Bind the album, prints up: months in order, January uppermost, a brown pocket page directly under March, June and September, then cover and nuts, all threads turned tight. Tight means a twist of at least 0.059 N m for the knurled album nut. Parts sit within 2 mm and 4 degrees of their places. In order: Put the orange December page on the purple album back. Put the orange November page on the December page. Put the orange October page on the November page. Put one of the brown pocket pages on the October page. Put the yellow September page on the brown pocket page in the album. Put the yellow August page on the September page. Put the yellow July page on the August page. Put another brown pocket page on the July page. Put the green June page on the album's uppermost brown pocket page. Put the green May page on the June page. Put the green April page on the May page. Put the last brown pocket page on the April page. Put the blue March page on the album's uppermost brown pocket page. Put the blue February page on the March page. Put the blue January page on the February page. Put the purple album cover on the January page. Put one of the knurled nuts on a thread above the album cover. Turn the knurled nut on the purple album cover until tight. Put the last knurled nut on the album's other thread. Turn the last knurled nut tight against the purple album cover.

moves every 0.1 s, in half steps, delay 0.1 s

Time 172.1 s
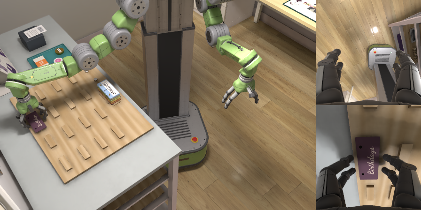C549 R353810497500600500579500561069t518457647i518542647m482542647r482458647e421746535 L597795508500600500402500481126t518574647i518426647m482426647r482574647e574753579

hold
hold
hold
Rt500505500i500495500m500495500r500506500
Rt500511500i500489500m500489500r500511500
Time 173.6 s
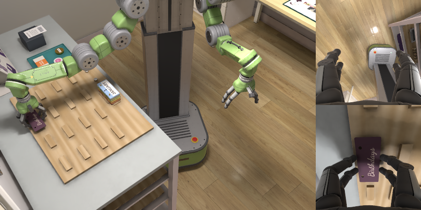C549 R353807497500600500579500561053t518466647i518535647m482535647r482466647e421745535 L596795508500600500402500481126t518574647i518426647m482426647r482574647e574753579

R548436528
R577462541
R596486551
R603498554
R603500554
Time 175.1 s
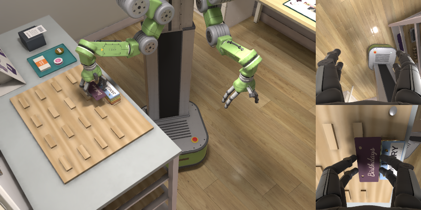C549 R426797534499600499579502561053t518466647i518535647m482535647r482466647e486757572 L597796508500600500402500481126t518574647i518426647m482426647r482574647e574753579

R568502537e558500541 Le500498500
R543502523
R518502511
hold
hold
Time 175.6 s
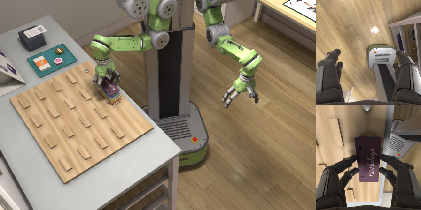C549 R438797541499600500579501561053t518466647i518535647m482535647r482466647e500756581 L597796509500600500402500481126t518574647i518426647m482426647r482574647e574753579

hold
hold
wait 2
R500502500
R497504499
hold
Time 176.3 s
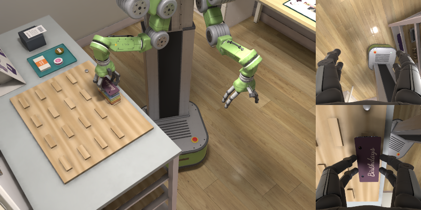C549 R438797540500600500579500561053t518466647i518535647m482535647r482466647e500756581 L597796509500600500402500481126t518574647i518426647m482426647r482574647e574753579

hold
hold
R502502499
R502504499
R500508500
R500510500
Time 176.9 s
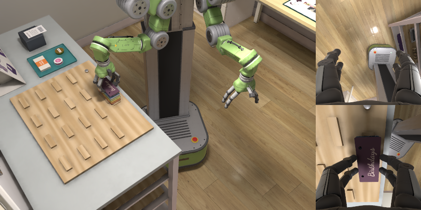C549 R438798540500600500580500561053t518466647i518535647m482535647r482466647e499757581 L597796509500600500402500481126t518574647i518426647m482426647r482574647e574753579

R498512501
R498512501
R500508500
R500504500
hold
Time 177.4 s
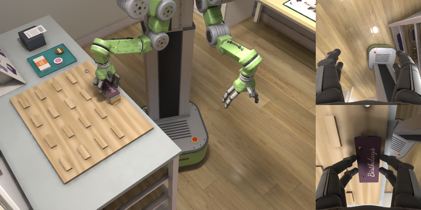C549 R438801540500600500580500561053t518466647i518535647m482535647r482466647e500759581 L597795509500600500402500481126t518574647i518426647m482426647r482574647e574753579

hold
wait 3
Rt500501500i500498500m500498500r500501500
Rt500499500i500499500m500499500r500500501
Ri500501500m500501500r500499500
Rt500498500i500502500m500502500r500498500
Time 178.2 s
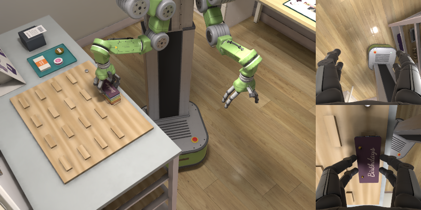C549 R438801540500600500579500561054t518465647i518535647m482535647r482465647e500759581 L597796509500600500402500481126t518574647i518426647m482426647r482574647e574753579

Rt500498500i500503500m500503500r500498500
Rt500497500i500504500m500504500r500497500
Rt500494500i500506500m500506500r500494500
hold
Ri500503500m500503500
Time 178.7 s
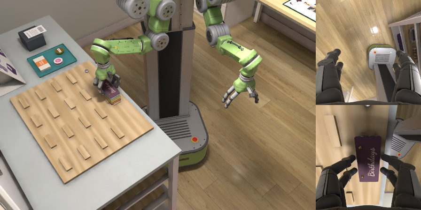C549 R438801540500600500579500561062t518461647i518539647m482539647r482462647e500759581 L597796508500600500402500481126t518574647i518426647m482426647r482574647e574753579

hold
hold
hold
R501492502
R501480502
R500472500
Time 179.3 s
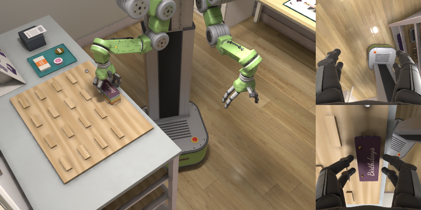C549 R438800540500600500579500561068t518458647i518542647m482542647r482458647e500758581 L597796508500600500402500481126t518574647i518426647m482426647r482574647e574753579

R500470500
R500478500
R498490501
hold
hold
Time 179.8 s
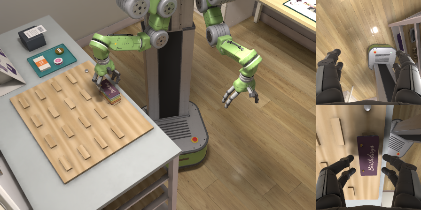C549 R438795540500600500579500561068t518458647i518542647m482542647r482458647e499755581 L597796509500600500402500481126t518574647i518426647m482426647r482574647e574753579

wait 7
B499502500
B495510500
B489522500
B482535500
B477545500
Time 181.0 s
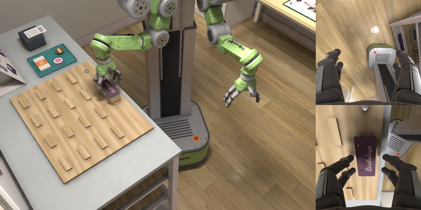C549 R441795542500600500579499561068t518458647i518542647m482542647r482458647e503755584 L599795510501600501402501481126t518574647i518426647m482426647r482574647e578753582

B475550500
B475549500
B477544500
R493504495502500499500e497498499 Le506556483 B482535500
B489522500
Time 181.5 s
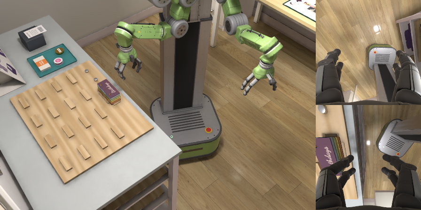C549 R466794561499600499579501561068t518458647i518542647m482542647r482458647e525755602 L624796530500600500402500481126t518574647i518426647m482426647r482574647e601753600

B496508500
hold
hold
hold
hold
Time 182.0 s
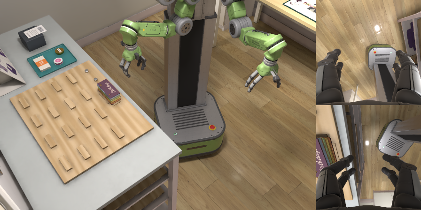C549 R469795564500600500580500561068t518458647i518542647m482542647r482458647e530755605 L627795532500600500402500481126t518574647i518426647m482426647r482574647e606760601

hold
hold
hold
hold
hold
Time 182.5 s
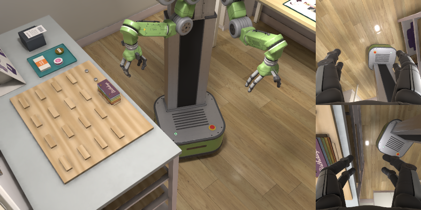C549 R470795564500600500579500561068t518458647i518542647m482542647r482458647e530755606 L628796533500600500402500481126t518574647i518426647m482426647r482574647e606760601

R478502501500496500500t500505500i500494500m500494500r500505500
R453502502500492500500t500511500i500489500m500489500r500511500
R428504502500488500500t500512500i500488500m500488500r500512500
R409506502500484500500t500512500i500488500m500488500r500512500
R400508502500482500500t500503499i500497499m500497499r500503499
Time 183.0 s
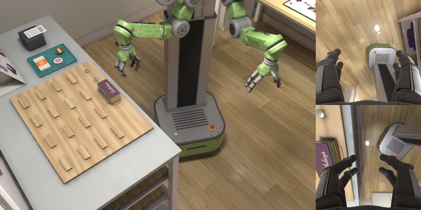C549 R458796564500600500575499566047t518469647i518532647m482532647r482468647e521755596 L628796533500600500402500481126t518574647i518426647m482426647r482574647e606760601

R395508503501482502500t500503499i500496499m500496499r500504499
R395506503499482503500t500504500i500496500m500496500r500505500
R398508503499480503500t500502500i500498500m500497500r500503500
R405520504499482503500t500501500i500498500r500502500
R419532503499484503500t500502500i500498500m500498500r500502500
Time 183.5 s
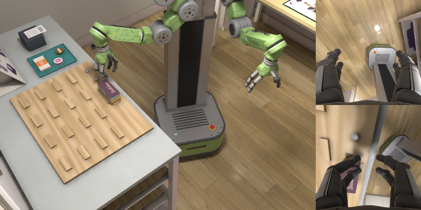C549 R430799565501600500562499579035t518475646i518526646m482526646r482474647e498756587 L628795533500600500402500481126t518574647i518426647m482426647r482574647e606760601

R450540501499488503500r500503500
R479540500499494503500t500501500r500502500
R497526502t500502500i500498500m500498500r500503500
Rt500500501i500499500m500499500r500499500
Rt500500501r500499500
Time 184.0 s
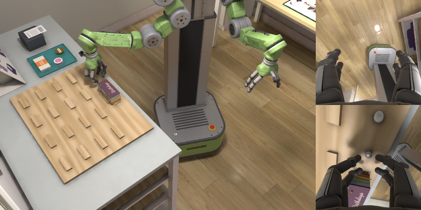C549 R421807565501600500556499583032t518476646i518524646m482524646r482477646e493759586 L628795533500600500402500481126t518574647i518426647m482426647r482574647e606760601

Rt500499500r500499500
hold
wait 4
R503498501
hold
R501498502
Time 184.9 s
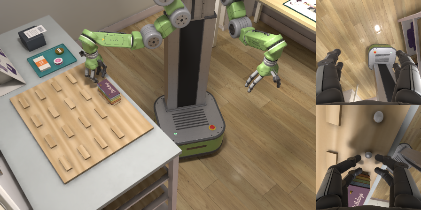C549 R421807565500600500556500583031t518476647i518523646m482523646r482476647e493759586 L628795533500600500402500481126t518574647i518426647m482426647r482574647e606760601

hold
hold
R501510502
R504520502
R502520503
R501516502
